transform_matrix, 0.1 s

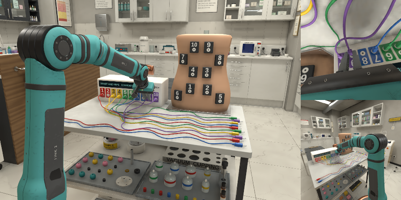R 729 -373 65, 58 -26 -77, 40 92 0, 12. Camera -531 -265 411, 96 -10 -27, -10 -100 0
matrix: -0.705 0.401 0.585 0.729 0.310 0.916 -0.255 -0.373 -0.638 0.002 -0.770 0.065; gripper: 0.012

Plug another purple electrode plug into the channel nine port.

matrix: -0.704 0.401 0.586 0.740 0.309 0.916 -0.256 -0.379 -0.640 0.001 -0.769 0.065; gripper: 0.000
